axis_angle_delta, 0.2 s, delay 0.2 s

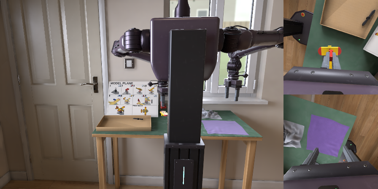R 365 -373 213, -1 0 -100, -94 -34 0, 76. L 376 71 163, 0 -1 -100, 97 25 0, 7. Base. Camera -915 117 514, 97 7 -21, 7 -100 -1

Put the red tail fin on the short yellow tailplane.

right position: 0.0 0.1 0.0; rotation: -0.99 0.11 0.11 0.1
left position: -0.3 -0.7 -1.5; rotation: 0.01 0.01 1.00 5.5; gripper: 0.0
base: 0.0 0.0 0.0
